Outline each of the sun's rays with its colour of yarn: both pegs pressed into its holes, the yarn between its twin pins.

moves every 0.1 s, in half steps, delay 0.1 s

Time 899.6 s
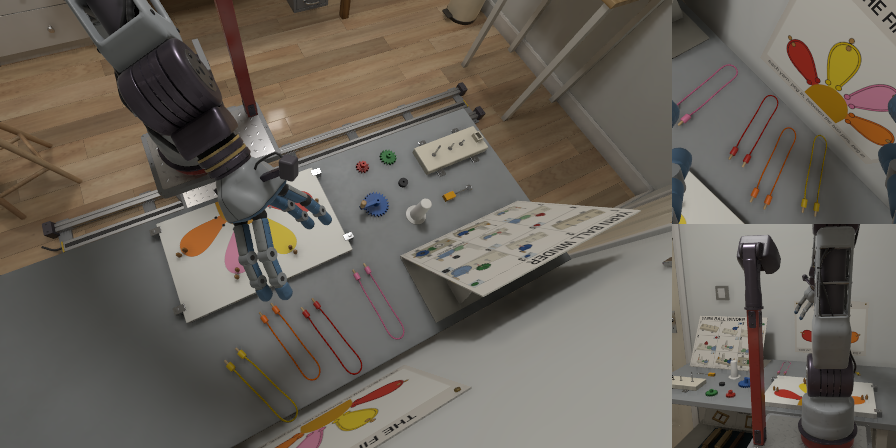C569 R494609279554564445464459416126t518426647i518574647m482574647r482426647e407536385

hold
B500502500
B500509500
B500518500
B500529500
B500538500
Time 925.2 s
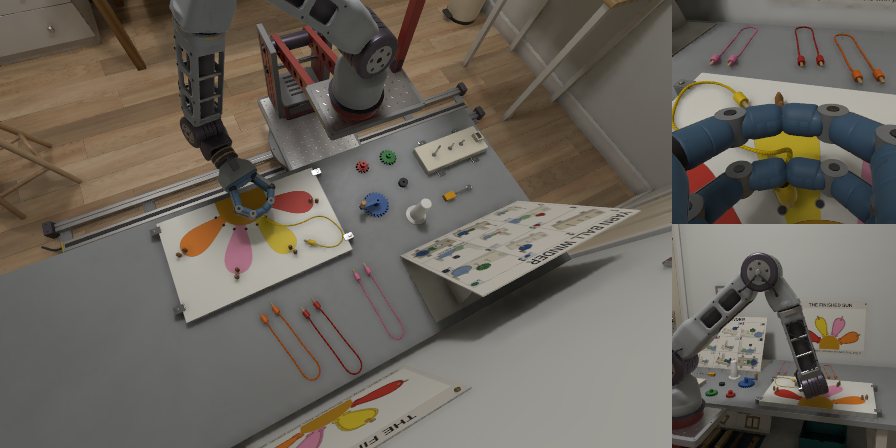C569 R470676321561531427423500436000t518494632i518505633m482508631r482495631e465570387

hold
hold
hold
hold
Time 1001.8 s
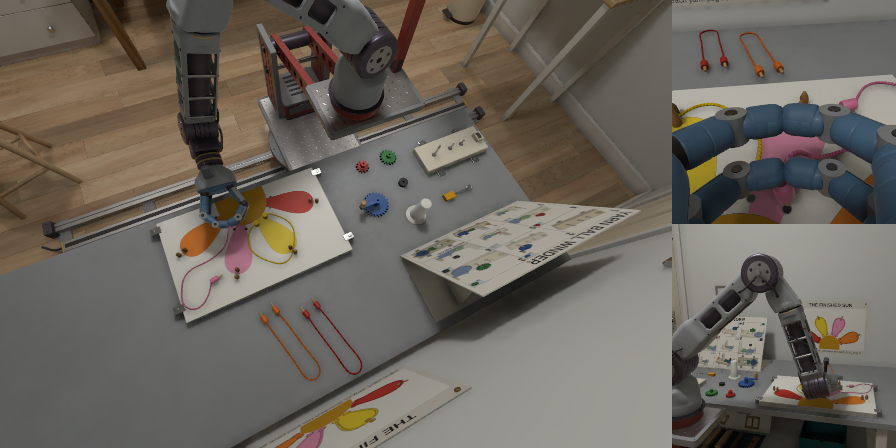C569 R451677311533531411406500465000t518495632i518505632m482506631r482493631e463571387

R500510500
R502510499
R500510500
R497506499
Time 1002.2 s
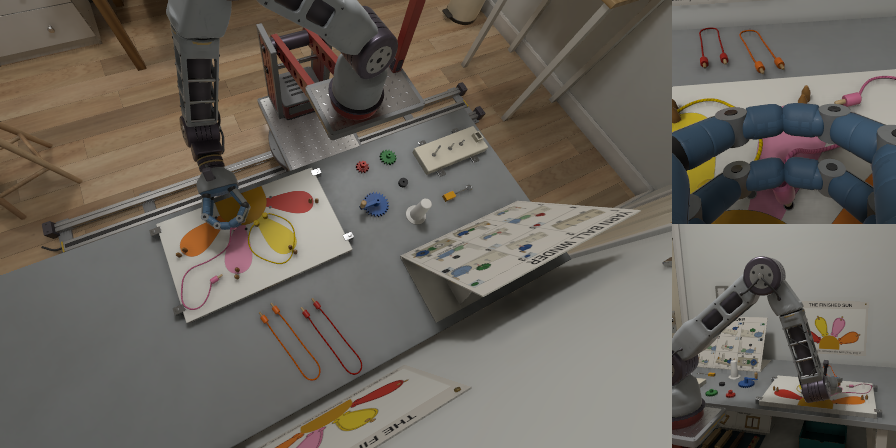C569 R451679311533531411406501465000t518495632i518505632m482506631r482493631e462572386

R493502499
R491500500
R491502500
R494504501
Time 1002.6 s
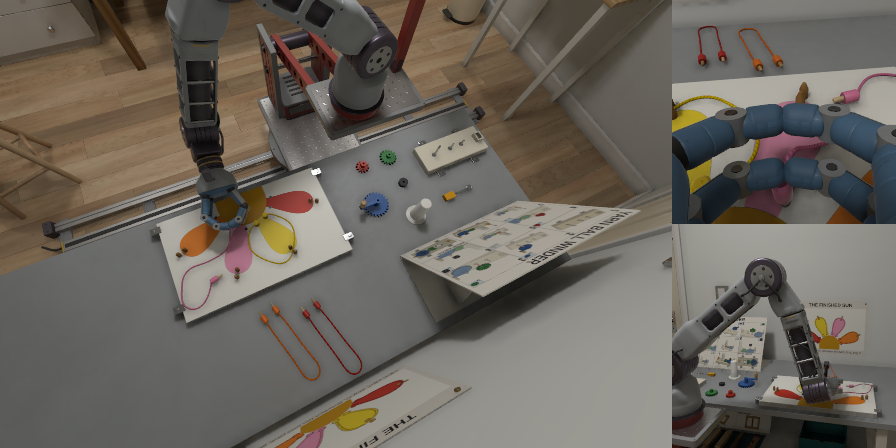C569 R450680311533531411406501465000t518495632i518505632m482506631r482493631e461573386

R498506501
R500508500
R502510499
R502512499
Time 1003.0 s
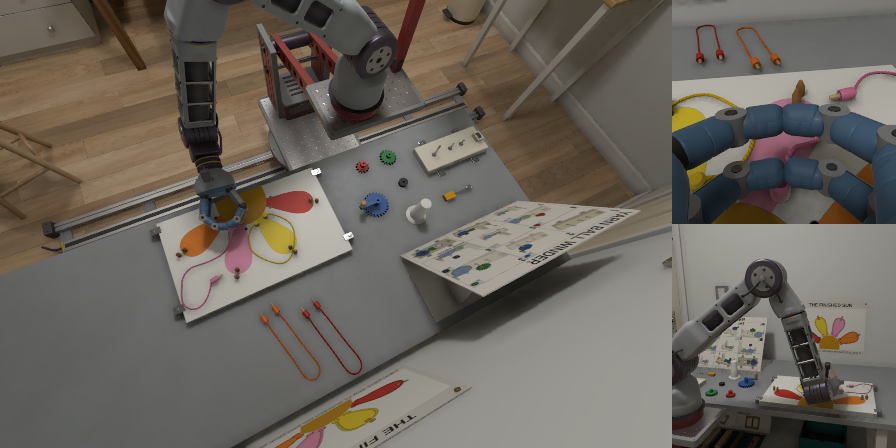C569 R449681312533531411406501465000t518495632i518505632m482506631r482493631e460574386

R500512500
R500514500
R500516500
R500520500
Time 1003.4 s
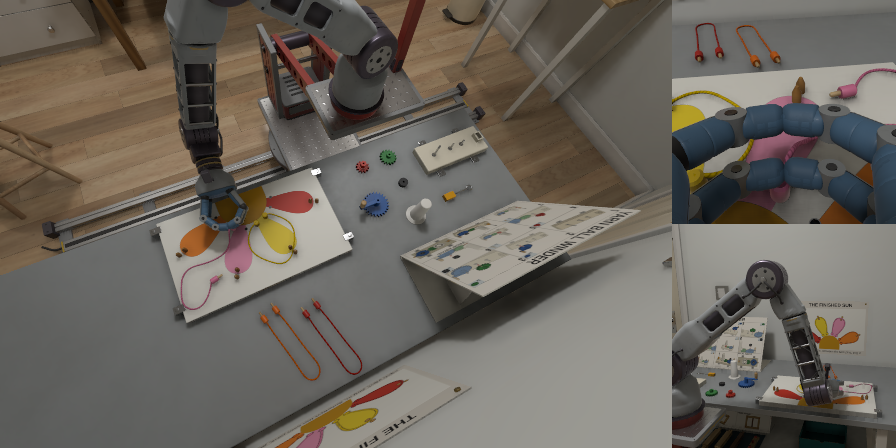C569 R449682311533531411406501465000t518495632i518505632m482506631r482493631e460575386

R500518500
hold
hold
R500506500
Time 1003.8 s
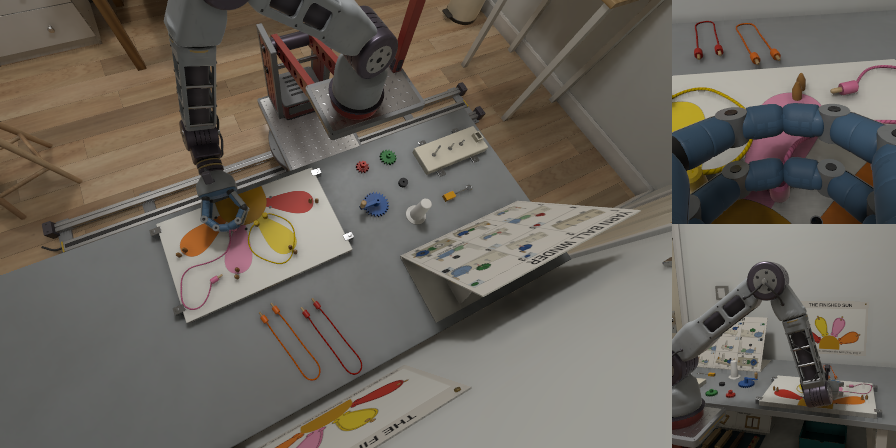C569 R449683311533531411406501465000t518495632i518505632m482506631r482493631e459576386

R500500500
R500496500
R500494500
hold
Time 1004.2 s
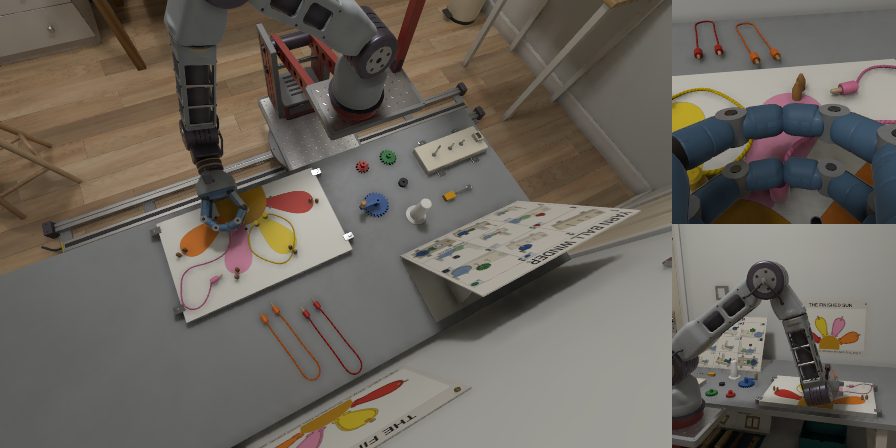C569 R449682311533531411406501465000t518495632i518505632m482506631r482493631e460575386

hold
hold
hold
hold
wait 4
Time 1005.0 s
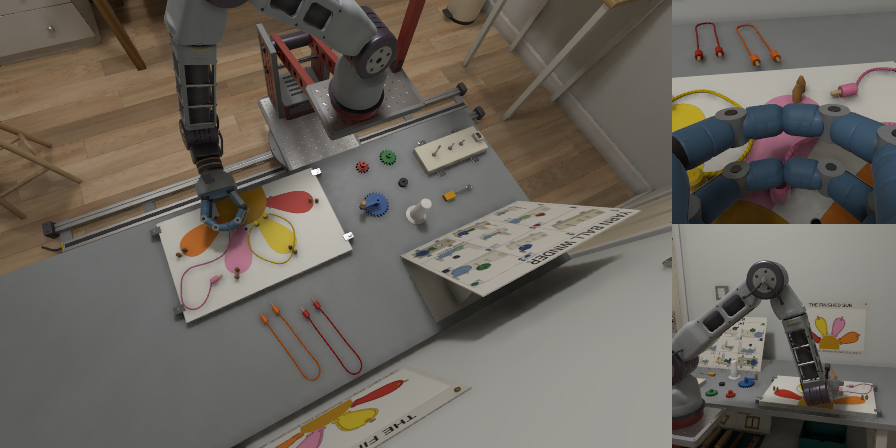C569 R449682311533531411406501465000t518495632i518505632m482506631r482493631e460575386

hold
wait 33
R500498500499500503500t500506495i500489493m500491494
R500500500t500500497i500497496m500498497r500503497
Rt500489499i500510498m500510499r500491499
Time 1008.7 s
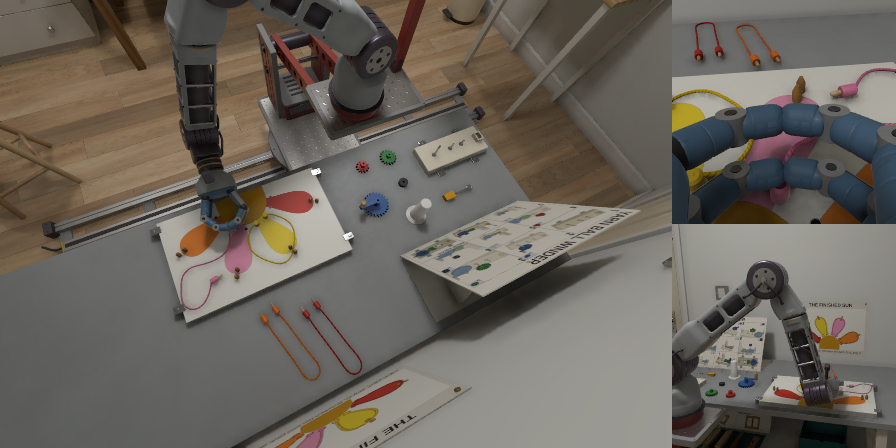C569 R449682311533531411406500465000t518494631i518505632m482506631r482493631e460575386

R499498498503500501500t500483500i500518499m500517499r500484499
R498490492512504503500t500484501i500518500m500518500r500483500
R499482483525508506500t500490501m500511500r500489500
R497474470539512513500m500505500r500495500
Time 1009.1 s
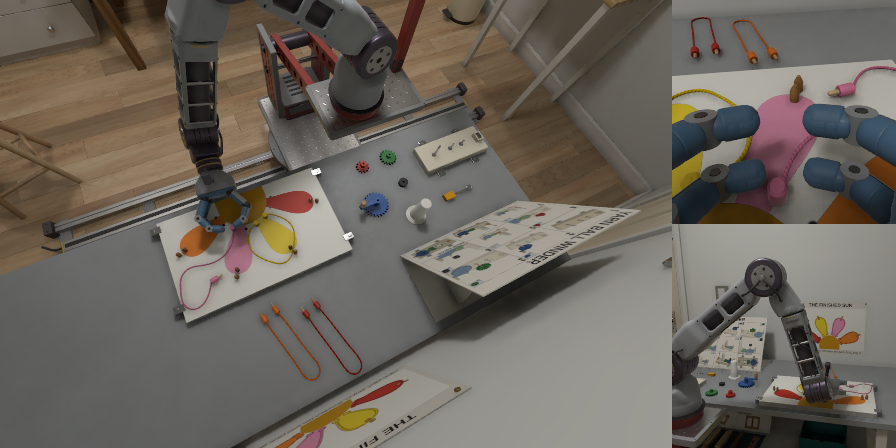C569 R449681310531536412406500467027t518478631i518521631m482522630r482478630e461573386

R494472459551514516500t500499500m500501500r500499500
R491474451556516516500t500500499
R490480450557518513500
R489488452552516511500
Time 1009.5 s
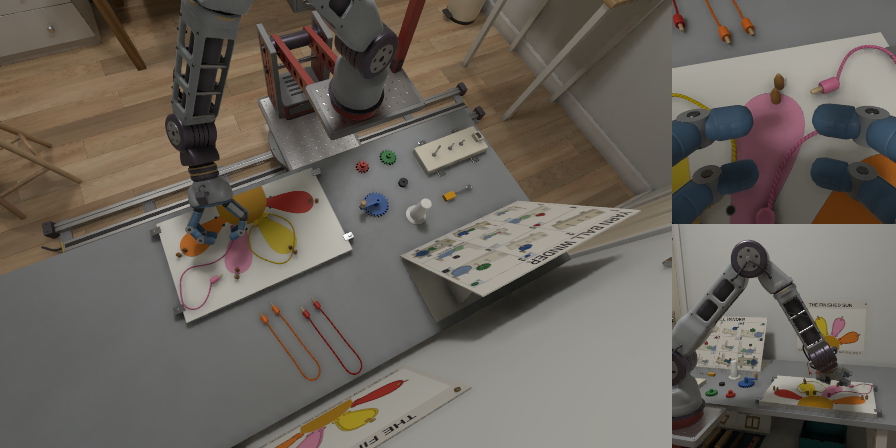C569 R447677302518566428403501476032t518476631i518524631m482524630r482476630e478560385

R490494454546514509500
R489500457542514509500
R487502458538524507500
R484502457532536503500
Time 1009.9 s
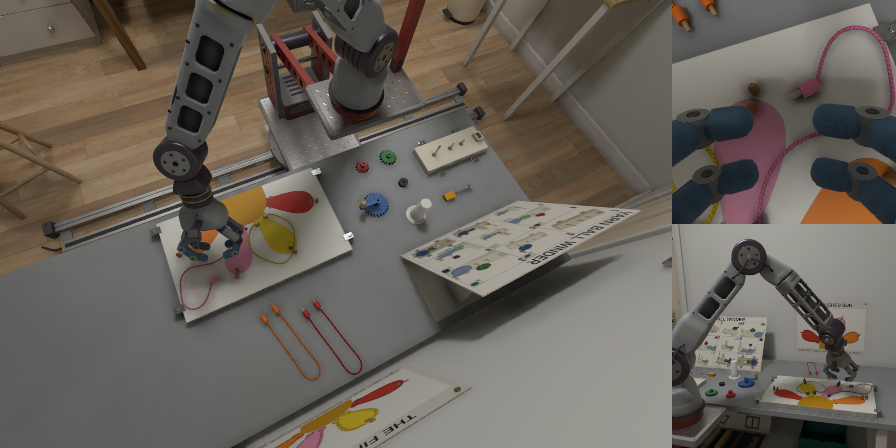C569 R445676294507587451401500486032t518476631i518524631m482524630r482476630e487558379

R483504457524546500500
R481506458519556498500
R482510460514562498500
R482512462514564496500
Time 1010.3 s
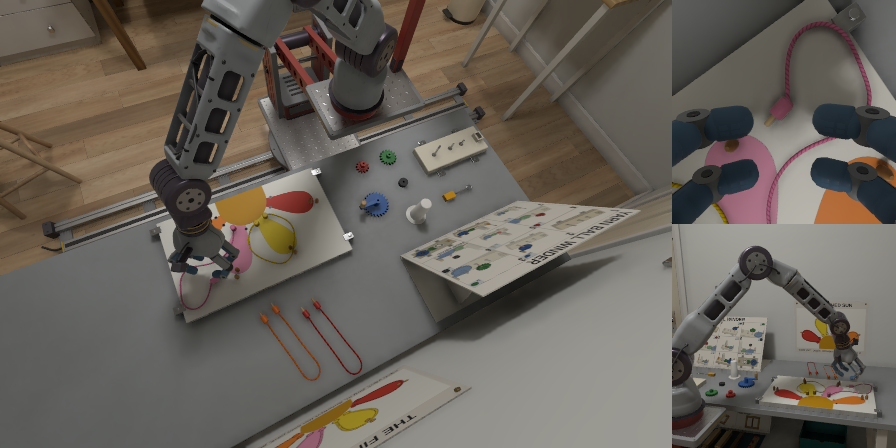C569 R440677285494594466402500520032t518476631i518524631m482524630r482476630e489563371

R482518466512562497500
R483524468509552496500
R488528470505538497500
R490534474504520498500
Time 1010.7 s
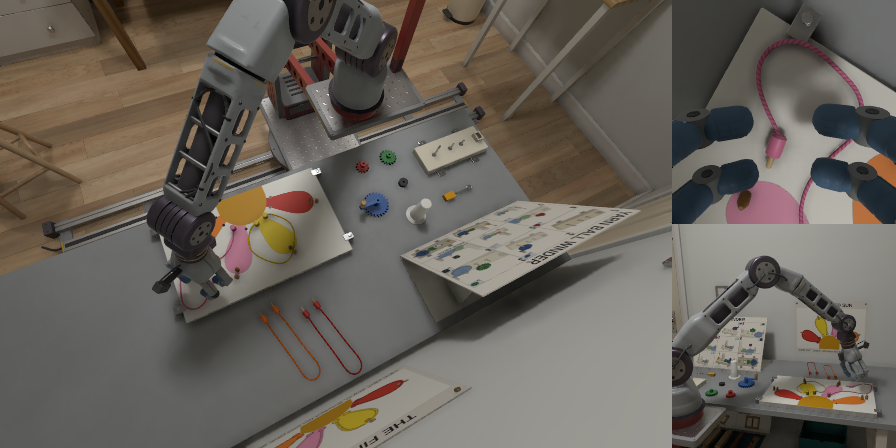C569 R437681279485596478417500555032t518476631i518524631m482524630r482476630e489570362

R495532480
R498520490
hold
hold
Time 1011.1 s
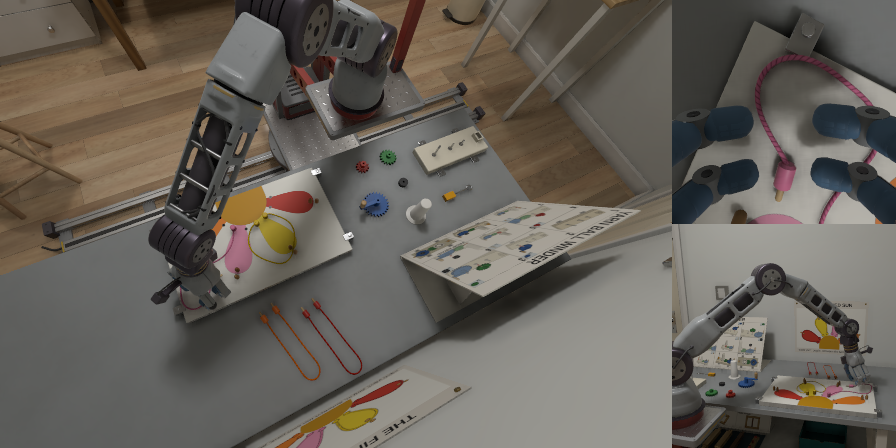C569 R436686275484597480420499560032t518476631i518524631m482524630r482476630e488576357

hold
R501502502t500503500i500497500m500497500r500503500
R503502505499502498500t500505500i500495500m500495500r500505500
R503504507499504498500t500505500
R502504508497504499500t500500499i500499500m500499500r500501500
R503506507498504501500t500501499i500496498m500496498r500504498
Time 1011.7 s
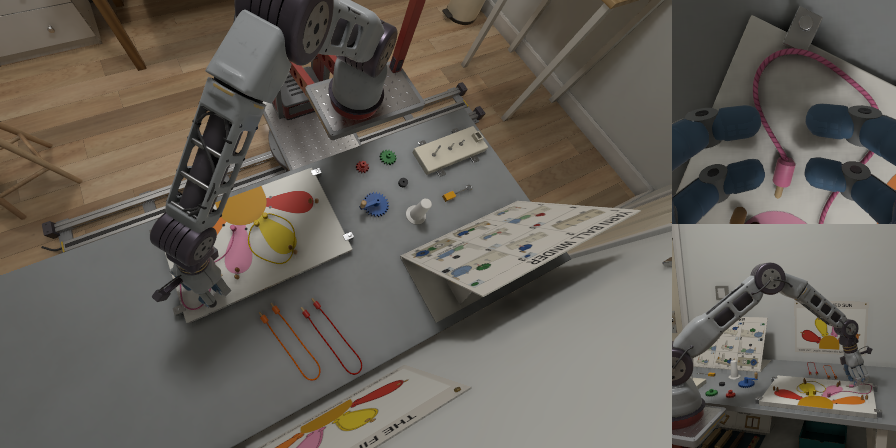C569 R436687276484597479421500561023t518480631i518520631m482520630r482480630e488575357

R503504507500504500500t500500501i500499500m500499500r500501500
R505504506502504499500t500499500
R503504507500504500500t500502499i500496499m500496499r500504499
R503506507500504500500t500501500i500500501m500500501r500500501
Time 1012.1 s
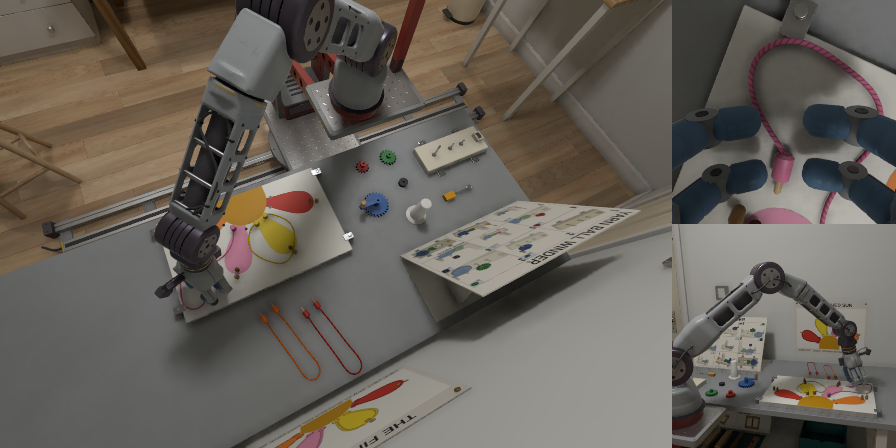C569 R437688278484597480423501563023t518480630i518519630m482519630r482481630e488574358

R502510504t500503499i500497499m500497499r500503499
R500512500t500500501i500502501m500502501r500498501
R500512500t500500501
R500510500r500498501
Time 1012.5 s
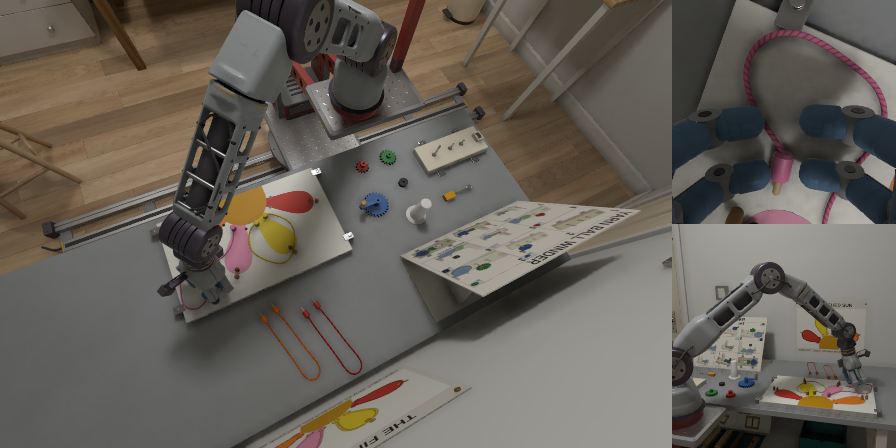C569 R437690278484597480424501564019t518482630i518517630m482517630r482483630e488575358

R500510500
R500510500
R500510500
R500508500
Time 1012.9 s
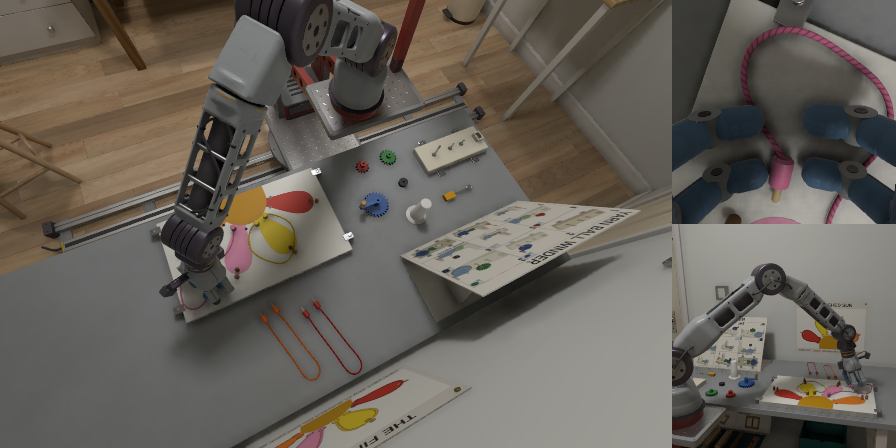C569 R437692279484597480424501564021t518481631i518518631m482518630r482482630e488576357

R500500500
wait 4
Rm500500501
hold
R496500495
R491500491
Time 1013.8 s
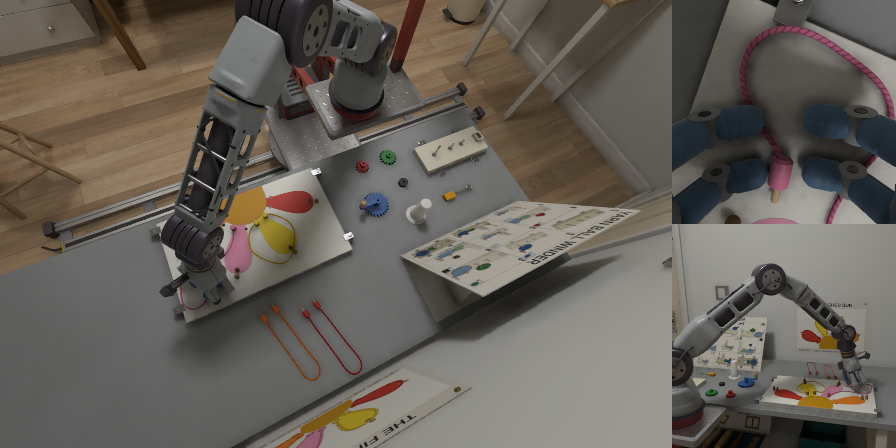C569 R437692279484597480424501564021t518481631i518518631m482518630r482481630e488576357

R490500487
R490500489t500502500i500499500m500499501r500501500
R494500492t500505500i500495500m500495500r500505500
hold
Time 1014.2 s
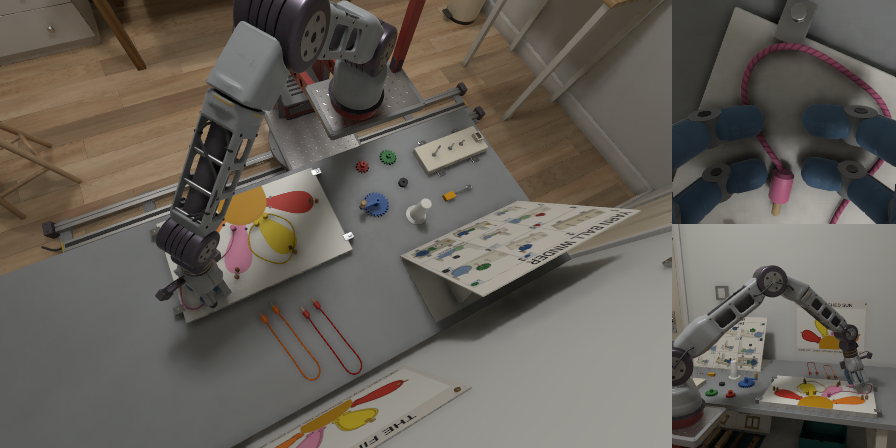C569 R436692277484597480424501564021t518482631i518518631m482518631r482481630e487577356

Rt500504500i500495500m500495500r500505500
Rt500503500i500495500m500495500r500505500
Rt500503500i500495500m500495500r500505500
Rt500503500i500495500m500495500r500505500
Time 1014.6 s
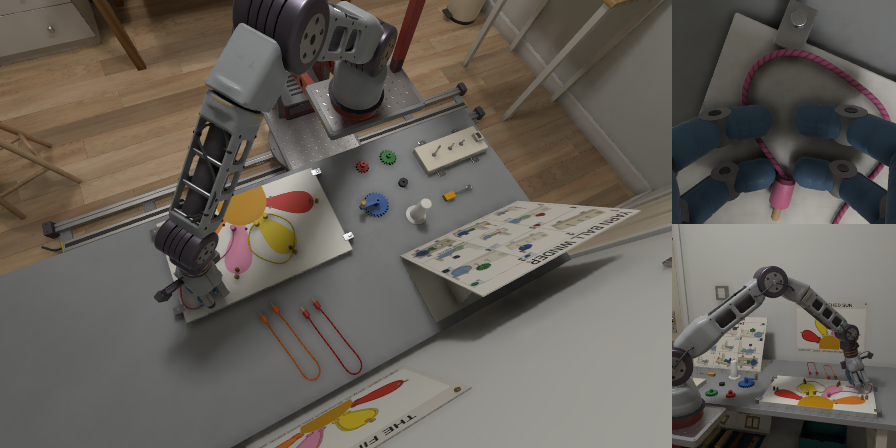C569 R435692276484597480424501564010t518487631i518513631m482512631r482487630e487578356

Rt500504500i500495500m500495500r500505500
Rt500504500i500495500m500495500r500505500
Rt500504500i500495500m500494500r500500499
Rt500505499i500495500m500494499r500500499
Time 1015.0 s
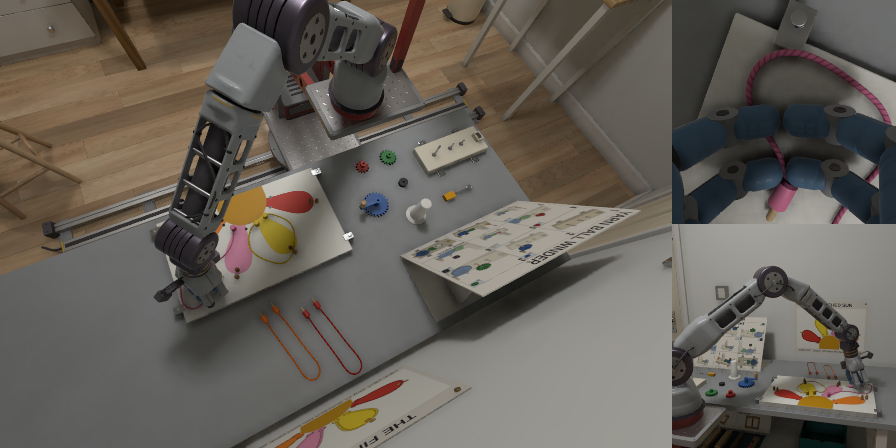C569 R435692276484597480424501564000t518491631i518507631m482508631r482491631e487578356

R500502500i500494500m500498499r500500499
Rt500505499m500500499
Rt500506499
hold
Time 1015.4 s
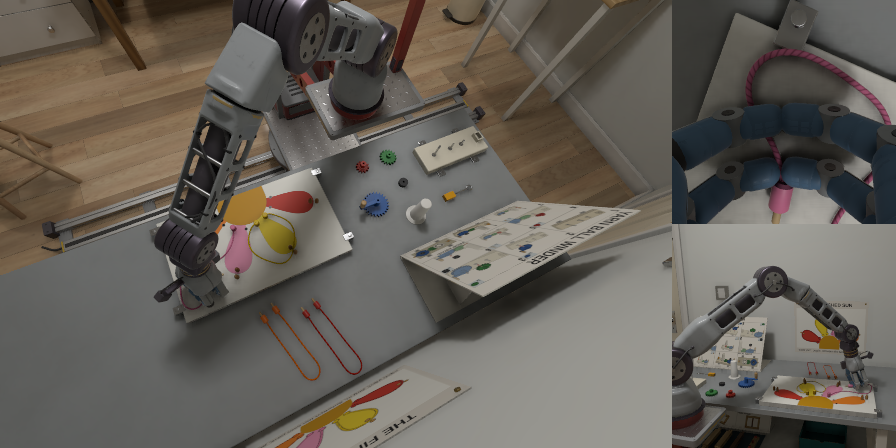C569 R435692276484597480424501564000t518493632i518505633m482506631r482489631e487578356

Rt500502498i500495497m500498499r500502499
Rt500505496i500491494m500494497r500506497
Rt500507494i500487492m500491495r500509495
Rt500508494i500487492m500490494r500510495
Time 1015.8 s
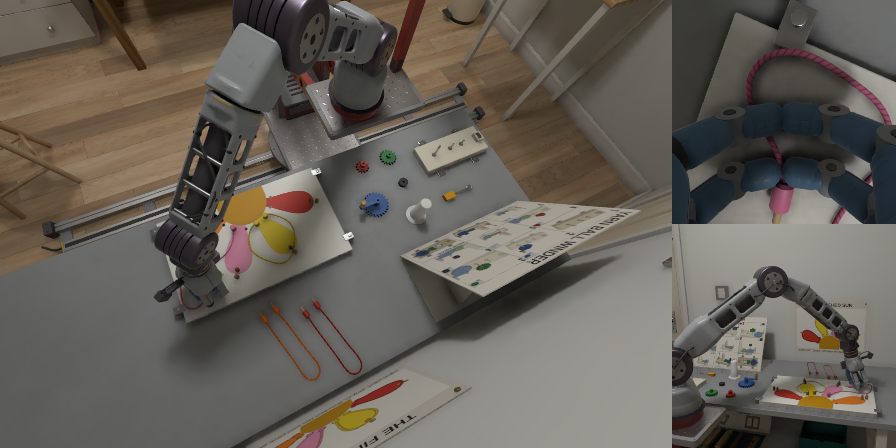C569 R435692276484597480424501564000t518494633i518505633m482506631r482490631e487578356

Ri500487492
Rm500491495
hold
hold
R500480500497494503500
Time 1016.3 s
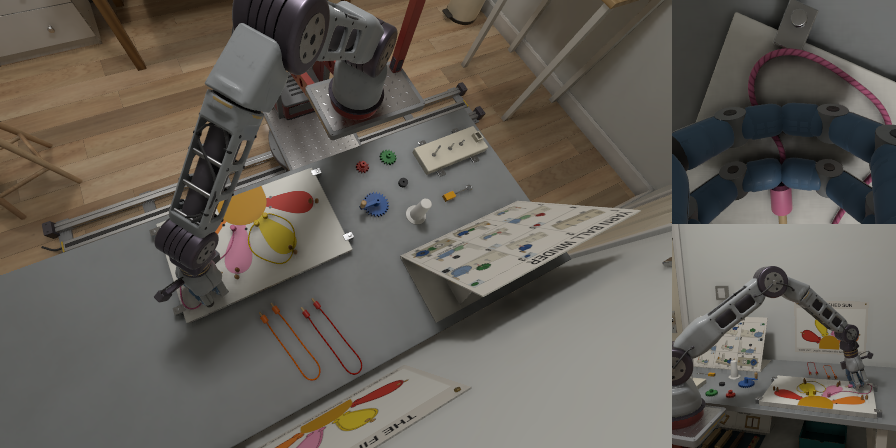C569 R435692276484597480424501564000t518494632i518505633m482505631r482491630e487578356

R500456500492486506500
R500424504488476508500
R497406512485468509500
R493392519481464511500
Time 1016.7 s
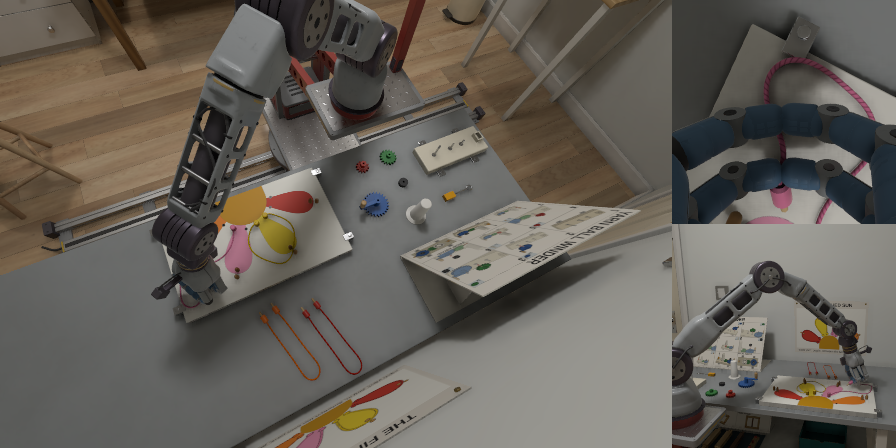C569 R435684276483595474418501557000t518494632i518505633m482505631r482491631e488572360

R490392522481462511500
R488394526480462509500
R486394526479462507500
R487394528480462505500
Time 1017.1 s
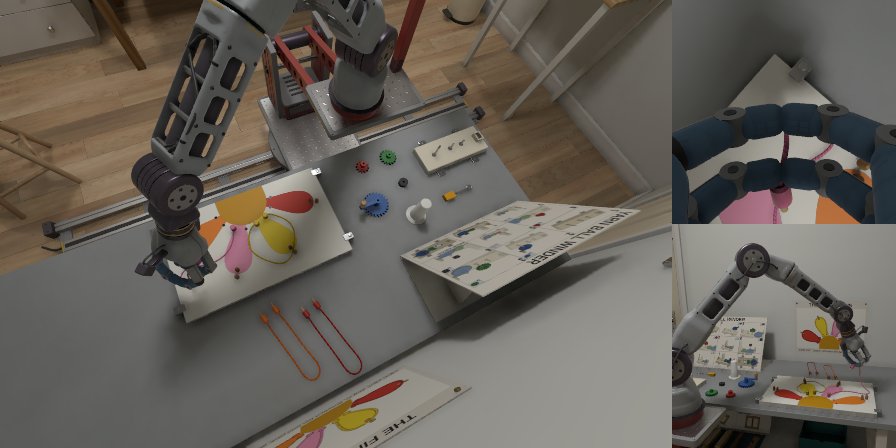C569 R434662280485589457406500534000t518494632i518505633m482505631r482491631e492559374

R488394527480462505500
R487392528479460503500
R485394529478460501500
R484396532478462499500
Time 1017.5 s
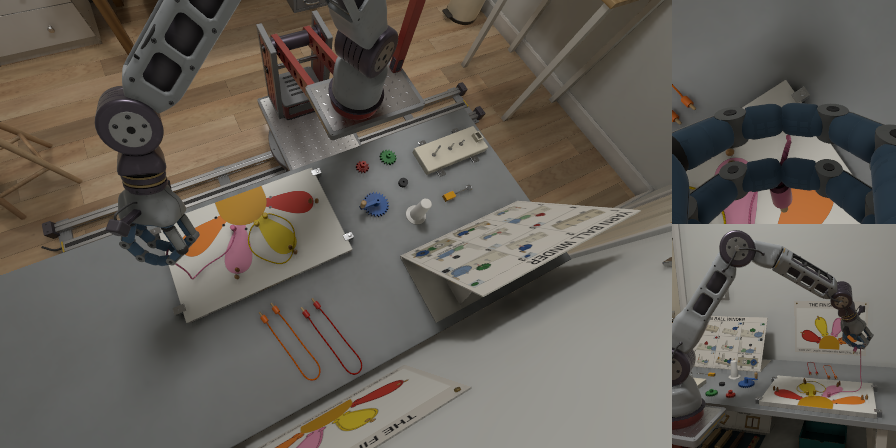C569 R431640285495581442400500508000t518494632i518505633m482505631r482491631e493552386

R484396532478462499500
R484398532479462497500
R485406529480464496500
R488430521482470495500
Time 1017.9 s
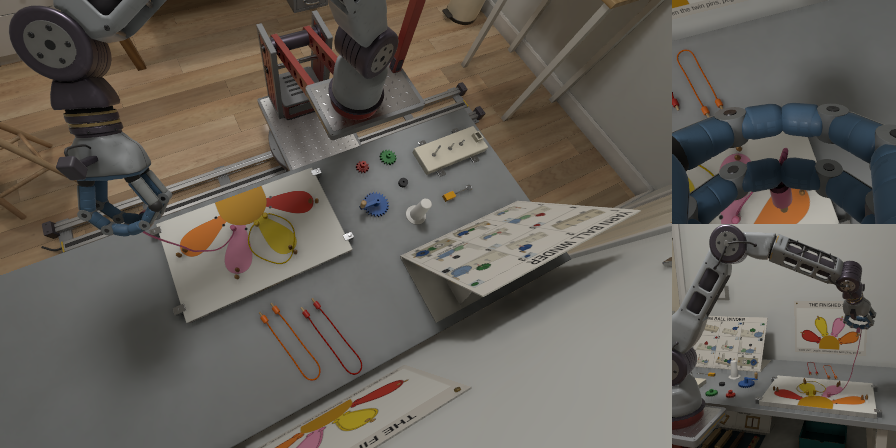C569 R428618291513571431402500482000t518494632i518505633m482505631r482491631e491549394

R494458511487478495500
R502504495491488495500
R508540483492494497500
R513574472495498498500
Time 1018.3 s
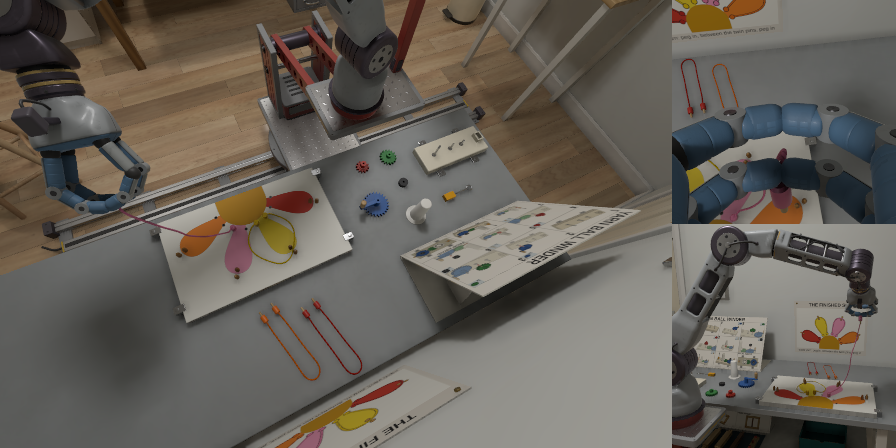C569 R428609294526564428406500466000t518494632i518505633m482505631r482491631e486551395

R514582469495500498500
R513574472
R509550481497500499500
R504524489
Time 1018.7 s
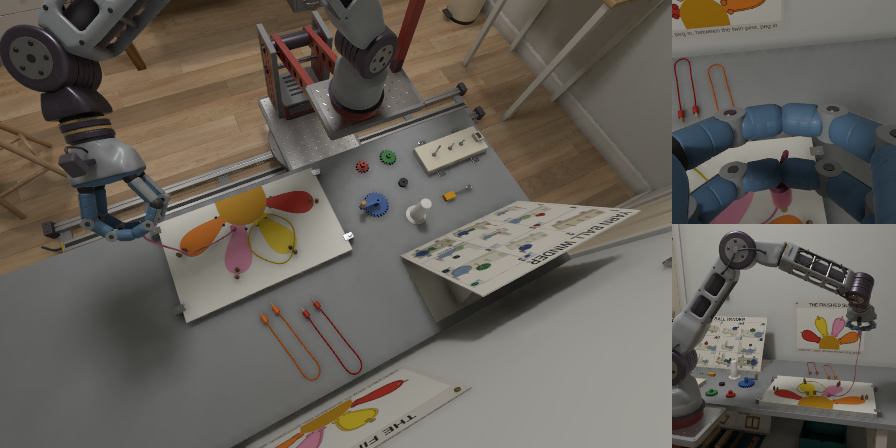C569 R430624288528561426406501465000t518494632i518505633m482505631r482491631e483555390

R503510497
hold
hold
hold
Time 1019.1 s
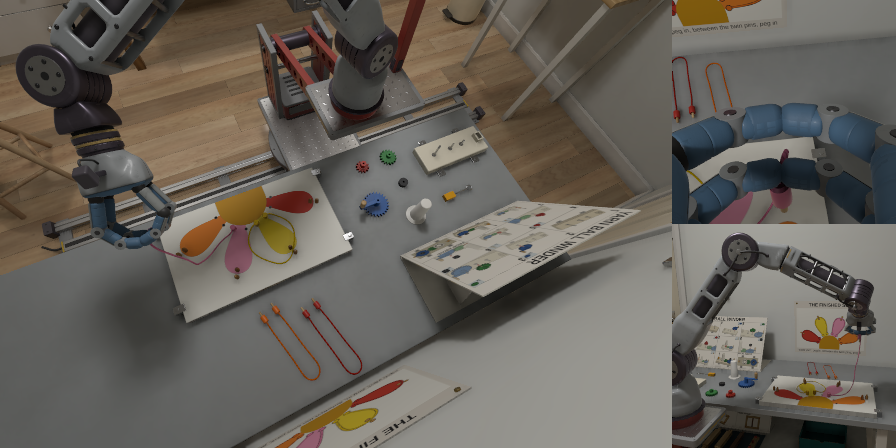C569 R431627287528560425406500465000t518494632i518505633m482505631r482491631e483555389

hold
hold
hold
hold
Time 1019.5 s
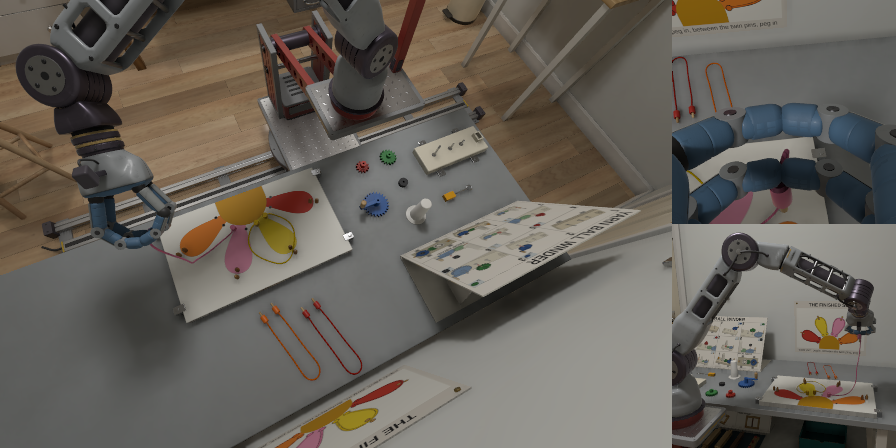C569 R431627287528560425406500465000t518494632i518505633m482505631r482491631e483555389

hold
hold
hold
hold
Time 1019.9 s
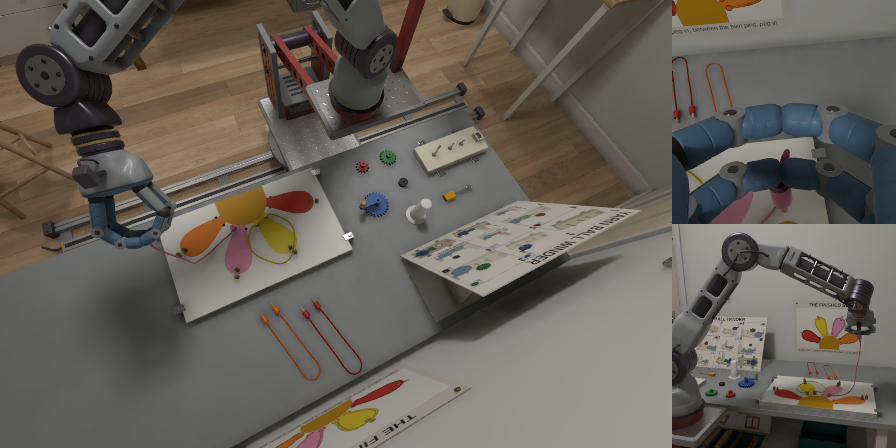C569 R431627287528560425406500465000t518494632i518505633m482505631r482491631e483555389

hold
hold
hold
hold
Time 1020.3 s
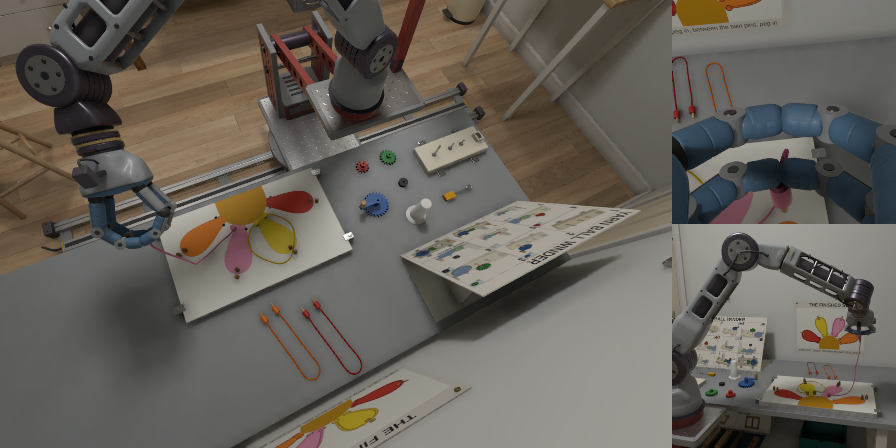C569 R431627287528560425406500465000t518494632i518505633m482505631r482491631e483555389

hold
hold
hold
hold
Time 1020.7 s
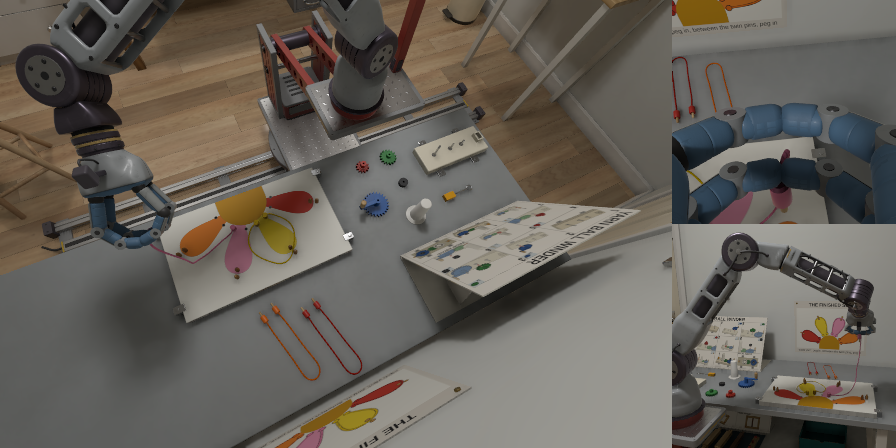C569 R431627287528560425406500465000t518494632i518505633m482505631r482491631e483555389

hold
hold
hold
hold
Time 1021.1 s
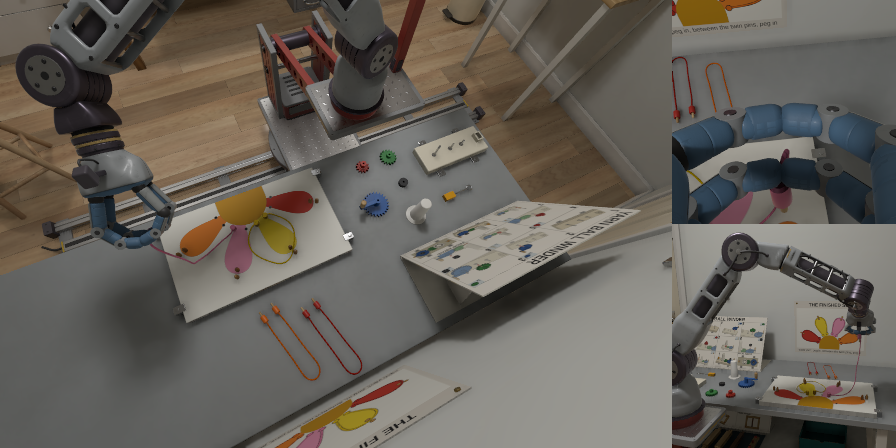C569 R431627287528560425406500465000t518494632i518505633m482505631r482491631e483555389

R519510498497500499500
R545520497495500498500
R575532496490500498500
R593540497489500496500
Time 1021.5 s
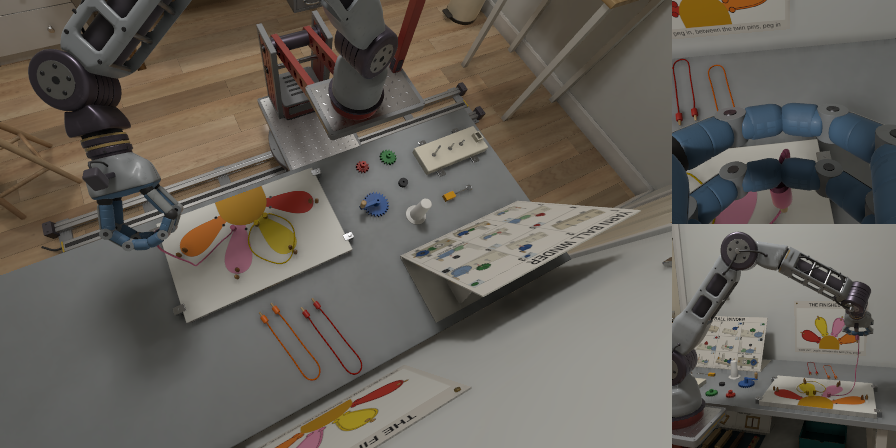C569 R435629286528559424406500465000t518494632i518505633m482505631r482491631e484554389

R604546509489500494500
R603548523487500495500
R596554537487500495500
R586564539487500495500
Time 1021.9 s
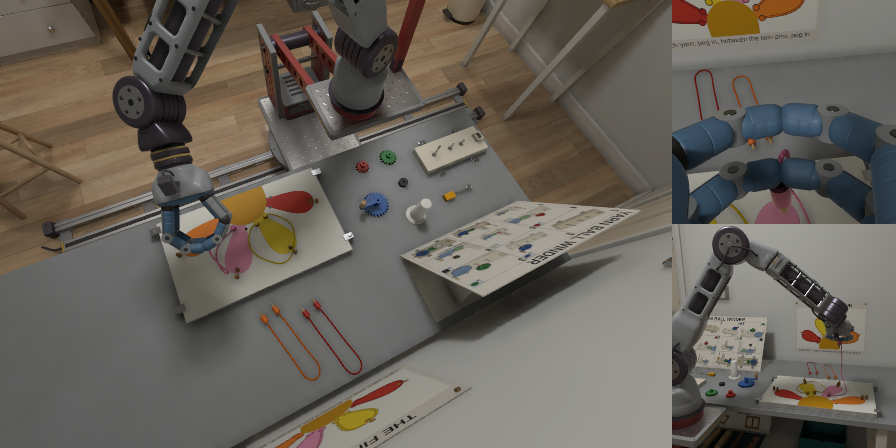C569 R455637288530551419406500465000t518494632i518505633m482505631r482491631e492550391

R563584532489500494500
R540600519487500495500
R511612506488498497500
R490608502488498497500
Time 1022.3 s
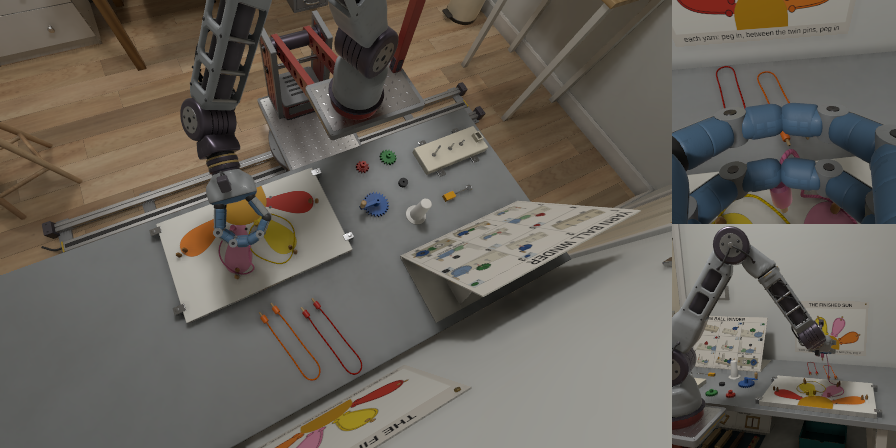C569 R469653294531542415406500466000t518494632i518505633m482505631r482491631e491551388

R471586518489500496500
R462558542489500496500
R459536563489500496500
R461528569492500497500
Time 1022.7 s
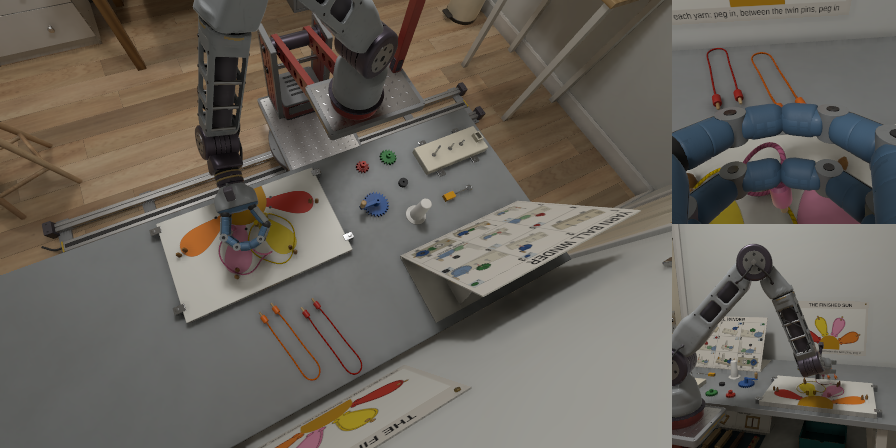C569 R465670298532534412406499466000t518494632i518505633m482505631r482491631e477564381

R470524560
R482524541
R492518521
hold
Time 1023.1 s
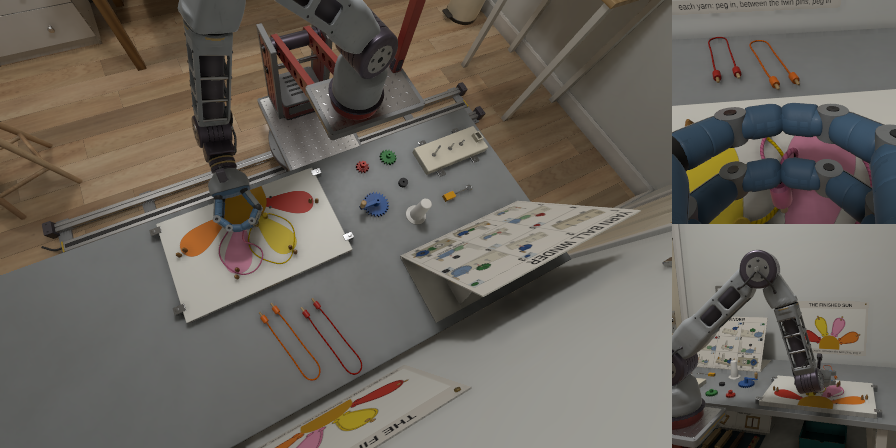C569 R459675310532531411406499466000t518494632i518505633m482505631r482491631e467568385

hold
hold
hold
hold
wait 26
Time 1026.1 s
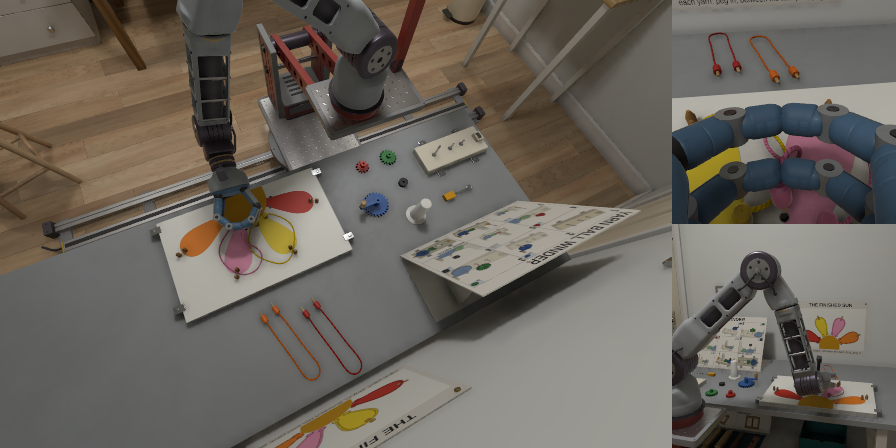C569 R458676310533531411406499466000t518494632i518505633m482505631r482491631e467569385

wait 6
R500508500499500498500
R500514500
R500514500
R500510500
R500510500
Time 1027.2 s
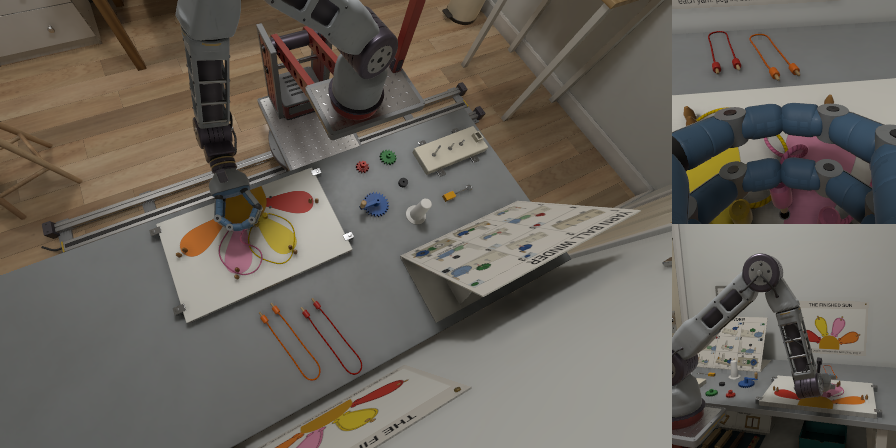C569 R458678310533530411406500466000t518494632i518505633m482505631r482491631e465570385

R500510500502500499500
R499506503
R495502504
R494502505
